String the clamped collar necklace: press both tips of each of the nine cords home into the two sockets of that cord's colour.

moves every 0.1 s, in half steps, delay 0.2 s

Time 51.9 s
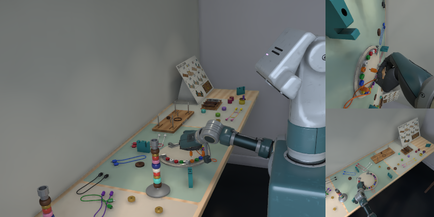C518 R521657575515567573402500520000t517539606i520549608m506545563r490543556l478541551e610632498

hold
hold
R504502498
R505508498502500501500
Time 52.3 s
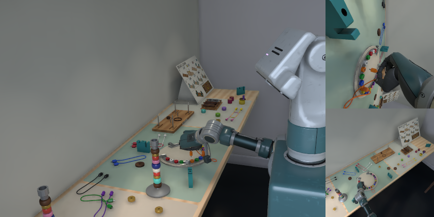C518 R521657575515567573402500520000t517539606i520549608m506545563r490543556l478541551e610632498

R507510499
R507510499
R504508500
R501506498
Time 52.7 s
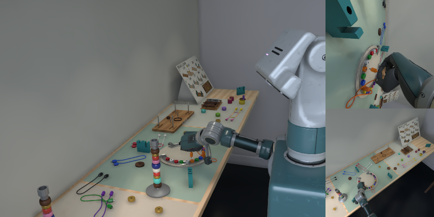C518 R522658575515567573402500520000t517539606i520549608m506545563r490543556l478541551e610633497

R499504497
R499504497
R500506500
R500506500
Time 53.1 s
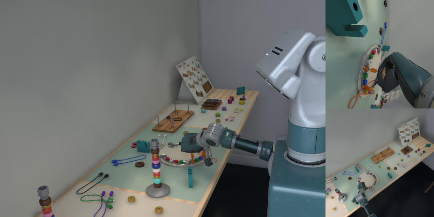C518 R522660576515567573402500520000t517539606i520549608m506545563r490543556l478541551e610634497

R501510498
R504516498
R505520496t502514491i503487490
R506522497t503517489i504485488
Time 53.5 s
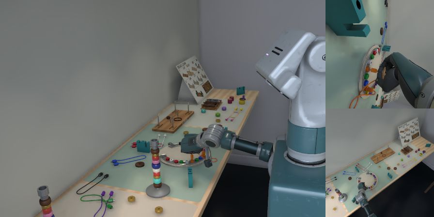C518 R522661576515567573402500520000t517539606i520549608m506545563r490543556l478541551e610635497

Rt503519488i504483487
Rt504521486i505481485
Rt504523484i505479483
Rt505525481i506478480
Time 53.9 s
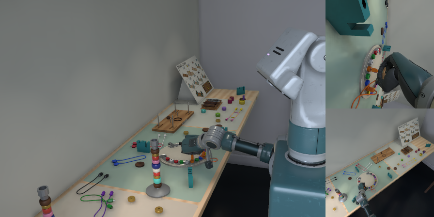C518 R523662576514566573402499520000t517539606i520549607m506545563r490543556l478541551e610635496

R501518498
R504528498
R505536498
R508540498
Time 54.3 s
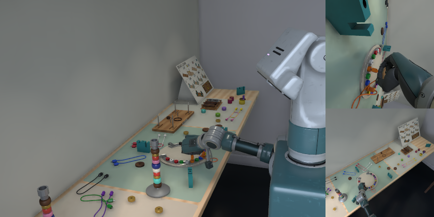C518 R523662576514566573402499520000t517539606i520549607m506545563r490543556l478541551e610636496

R508538498
Rt504524482
R506536497
R502524497
